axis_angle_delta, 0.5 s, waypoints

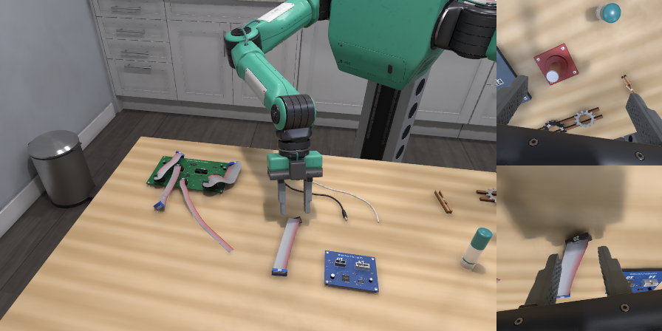R 700 171 45, 24 30 -92, -75 66 2, 42. L 464 523 188, 0 0 -100, 0 -100 0, 110. Camera 1176 503 603, -56 -56 -61, -70 71 -1

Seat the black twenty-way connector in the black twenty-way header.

right position: -0.2 -0.3 -2.6; rotation: 0.71 -0.55 0.43 20.9
left position: 0.0 0.0 0.0
